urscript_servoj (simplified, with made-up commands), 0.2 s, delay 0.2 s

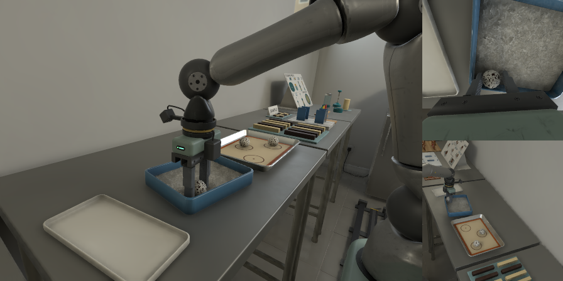R joints -22 13 12 104 -3 64 28, 429 244 937, 0 0 -100, 12 -99 0, 44. Torso joints 373. Base. Camera 148 576 1183, 57 -76 -30, -79 -61 4
servoj([-0.3821, 0.2236, 0.2079, 1.8125, -0.0539, 1.1112, 0.4886])
rq_move(152)
set_torso([0.373])
set_base([0.000, 0.000, 0.0000])

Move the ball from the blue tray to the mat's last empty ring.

rq_move(162)
